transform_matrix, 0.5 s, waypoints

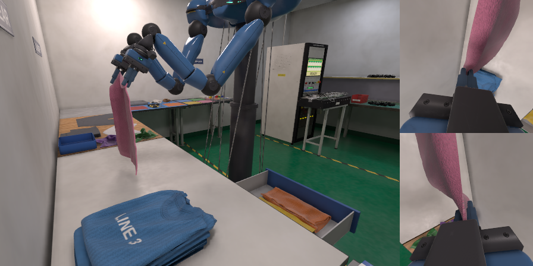R 599 -204 1229, 53 -5 -85, 84 -7 53, 8. L 618 17 1232, 53 -5 -85, -84 8 -53, 4. Base. Camera 898 840 1278, -59 -75 -29, -78 62 -1
right matrix: 0.089 0.845 0.528 0.599 0.996 -0.074 -0.051 -0.204 -0.004 0.530 -0.848 1.229; gripper: 0.008
left matrix: -0.096 -0.844 0.528 0.618 -0.995 0.080 -0.052 0.017 0.001 -0.530 -0.848 1.232; gripper: 0.004
base: 0.000 0.000 0.000

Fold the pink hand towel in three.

right matrix: 0.092 0.856 0.509 0.657 0.996 -0.080 -0.046 -0.207 0.001 0.511 -0.860 1.203; gripper: 0.005
left matrix: -0.094 -0.855 0.509 0.676 -0.996 0.085 -0.041 0.011 -0.008 -0.511 -0.860 1.222; gripper: 0.000
